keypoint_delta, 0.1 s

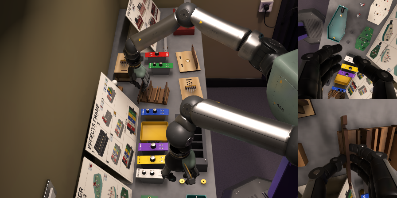R -118 1237 1202, 11 99 -2, 97 -12 -19, 3, tips 0 -11 146, 23 10 147, 0 10 147, -23 10 147. L 38 976 535, 0 100 0, -97 0 -25, 22, tips 0 21 145, 23 -19 147, 0 -19 147, -23 -19 147. Base. Camera 1304, -5 74 67, 100 6 0

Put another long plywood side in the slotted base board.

R500500500505499499496500501t500507496i500497499m500497499r500496499 L500500500504500501496500499t500500499i500500500m500500500r500500500 B500500500
